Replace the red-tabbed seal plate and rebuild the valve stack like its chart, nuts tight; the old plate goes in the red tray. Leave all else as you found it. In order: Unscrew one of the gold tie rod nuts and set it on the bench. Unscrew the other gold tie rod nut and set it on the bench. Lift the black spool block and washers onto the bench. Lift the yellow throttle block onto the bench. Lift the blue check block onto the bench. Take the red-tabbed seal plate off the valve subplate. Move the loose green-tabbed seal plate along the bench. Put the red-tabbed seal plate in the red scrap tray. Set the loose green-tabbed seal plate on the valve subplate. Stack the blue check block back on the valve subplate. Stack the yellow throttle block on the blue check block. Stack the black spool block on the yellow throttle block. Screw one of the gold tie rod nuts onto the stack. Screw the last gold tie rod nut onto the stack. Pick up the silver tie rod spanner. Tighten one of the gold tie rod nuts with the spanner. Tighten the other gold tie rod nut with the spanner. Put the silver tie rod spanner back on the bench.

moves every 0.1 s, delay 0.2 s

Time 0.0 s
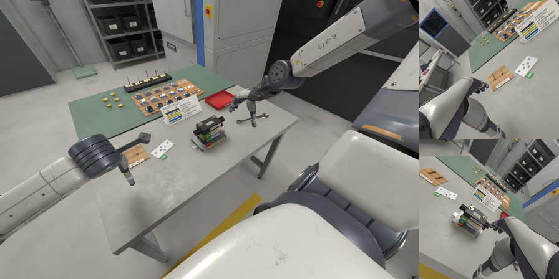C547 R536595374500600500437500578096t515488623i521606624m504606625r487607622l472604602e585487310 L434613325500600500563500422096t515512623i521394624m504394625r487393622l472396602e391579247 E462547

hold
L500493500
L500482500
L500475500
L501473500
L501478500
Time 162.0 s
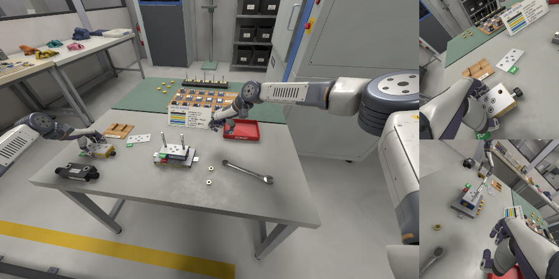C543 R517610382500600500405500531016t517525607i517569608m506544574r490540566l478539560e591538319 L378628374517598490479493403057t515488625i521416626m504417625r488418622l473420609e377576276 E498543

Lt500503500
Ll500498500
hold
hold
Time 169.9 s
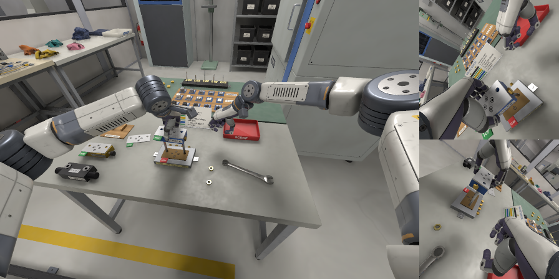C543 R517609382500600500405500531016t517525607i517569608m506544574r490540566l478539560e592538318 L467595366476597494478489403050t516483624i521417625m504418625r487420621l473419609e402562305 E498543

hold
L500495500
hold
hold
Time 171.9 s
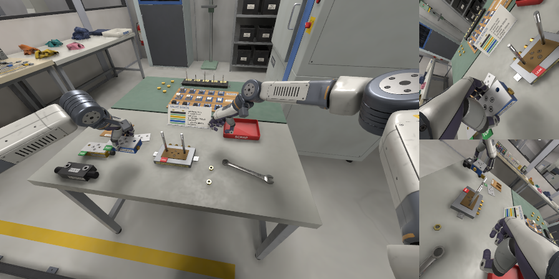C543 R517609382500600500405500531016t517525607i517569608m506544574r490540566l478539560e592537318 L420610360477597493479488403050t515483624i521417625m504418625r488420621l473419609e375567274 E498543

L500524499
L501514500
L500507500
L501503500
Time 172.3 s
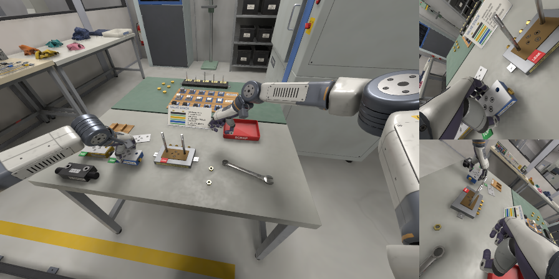C543 R517610382500600499405500531016t517525607i517569608m506544574r490540566l478539560e592538318 L418624360477597493479488403050t515483624i521417625m504418625r488420621l473419609e375570273 E498543

L501504499t500474494i500515498m500507499r500504500
L500503500t500491499i500505500m500502500r500501500
L500501500t500501500i500499500m500499500r500499500l500499500
Lt500503500i500497500m500497500r500497500l500496500
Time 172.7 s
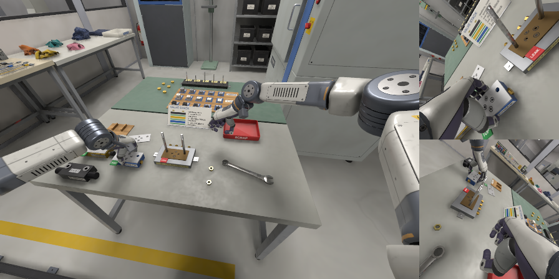C543 R517610382500600500405500531016t517525607i517569608m506544574r490540566l478539560e592538318 L418626360477597493479488403050t515483624i521417625m504418625r488420621l473419609e375571273 E498543

Lt500503500i500496500m500496500r500496500
L500500500
Lt500509499i500495500m500496500r500496500l501498500
Lt500507500i500499500m500499500
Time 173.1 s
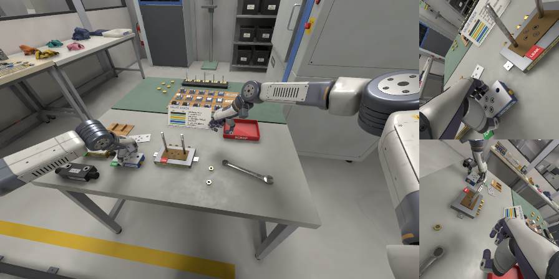C543 R517609382500600500405500531016t517525607i517569608m506544574r490540566l478539560e591538319 L418626360477597494479489403058t515487625i521413626m504414625r488416622l473415609e375571273 E498543

Li500502500l500499501
Lt500501500i500503500
Ll499498500
Lt500499500
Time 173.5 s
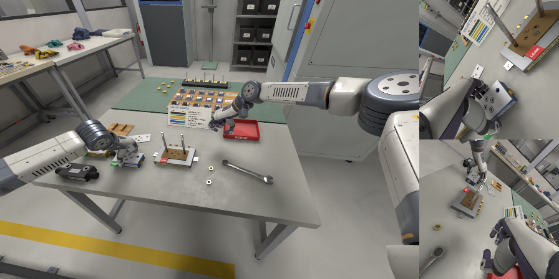C543 R517610382500600500405500531016t517525607i517569608m506544574r490540566l478539560e592538319 L418627360477597493479488403066t515494624i521413626m504413625r488413621l473412609e375571273 E498543

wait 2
L500499500t500503500i500497500m500497500r500497500l500497499
L500497500
L500493500
L500489499
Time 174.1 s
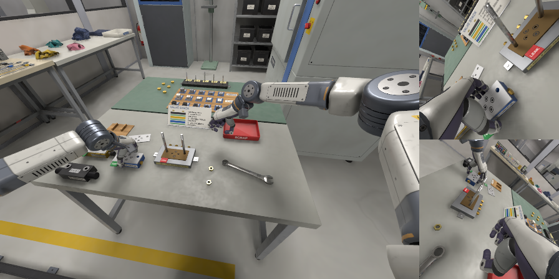C543 R517609382500600500405500531016t517525607i517569608m506544574r490540566l478539560e591538319 L418627360477597493479488403066t515494624i521413626m504412625r488413622l472410609e375571273 E498543

L500482499
L500476500
L500473501
L500474500
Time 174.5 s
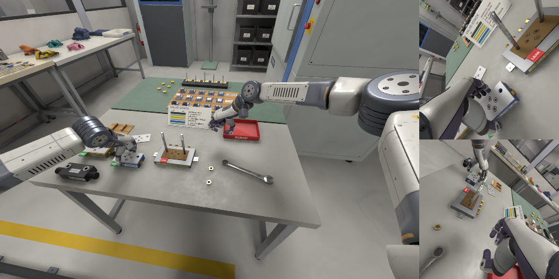C543 R517609382500600500405500531016t517525607i517569608m506544574r490540566l478539560e592538319 L418622360477597493479488403070t515496624i521411626m504410625r488410621l473408608e374570273 E498543

L500479500
L500485500
L500492500
hold
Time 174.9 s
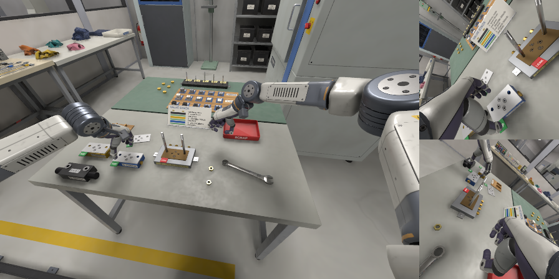C543 R517609382500600500405500531016t517525607i517569608m506544574r490540566l478539560e591538319 L418611360477597493479488403070t515496624i521411626m504410625r488410621l473408608e374566274 E498543

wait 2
Li500499500m500501500
Lt500504500i498495500m500514497r500506499l500502501
Lt500510500i496489500m500534482r500528491l502519503
Lt500514499i495486498m501540463r501547468l506545490
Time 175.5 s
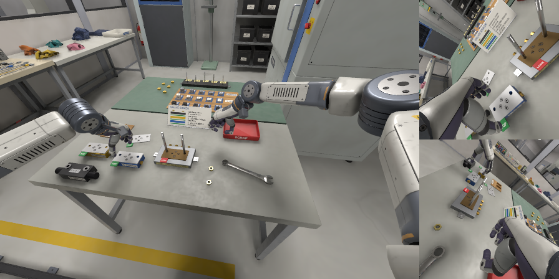C543 R517609382500600500405500531016t517525607i517569608m506544574r490540566l478539560e591538319 L418610360477597493479488403070t515496624i521410626m504411625r488410621l472408608e374566274 E498543

Lt500512499i496490498m502531459r502541452l507551464
Lm502514471r502520458l504531451
Lm501504487r501504476l500509463
Lm500502493l499498484
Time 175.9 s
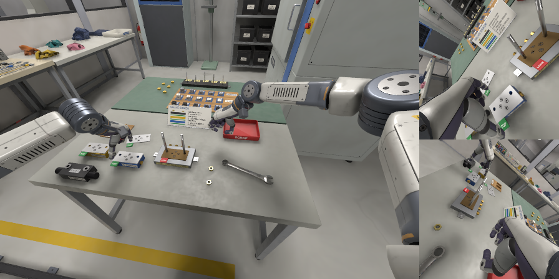C543 R517609382500600500405500531016t517525607i517569608m506544574r490540566l478539560e591538319 L418610360477597493479488403071t515511623i516395624m506454586r489459582l479461587e374566274 E498543

Lm500500495r500500497l500499496
Lr500500498l500499498
Rt500499500i500501500 Lt500498501i500502501l501500498
R494494498t498488504i498513505 L506494500t500485501i500516499
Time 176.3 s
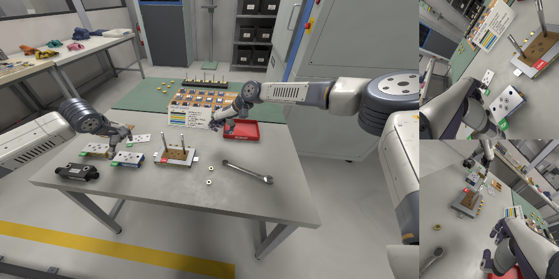C543 R517609382500600500405500531016t517525607i517569608m506544574r490540566l478539560e591538319 L418610360477597493479488403071t515512623i516395624m506457575r490460567l478461561e374566274 E498543

R486486494t497485508i498513507e497495500 L514485500t500484500i499516499
R477476490i499512507e494490500 L523476500t500487501i499513496
R472471488500501500500e489483500 L529470500500501500500i500513483
R469470487499504500500t499497502e484475499 L532469500501505501500i501512485
